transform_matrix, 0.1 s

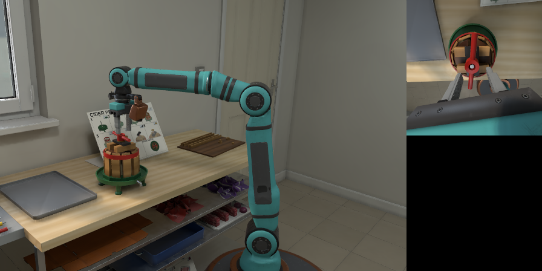R 561 368 257, -1 0 -100, 28 -96 0, 54. Base. Camera -733 1117 671, 70 -66 -28, -68 -74 4
matrix: 0.959 0.282 -0.008 0.561 0.282 -0.959 -0.003 0.368 -0.008 0.001 -1.000 0.257; gripper: 0.054
base: 0.000 0.000 0.000

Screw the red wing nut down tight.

matrix: 0.959 0.284 -0.006 0.571 0.284 -0.959 -0.004 0.373 -0.007 0.002 -1.000 0.256; gripper: 0.056
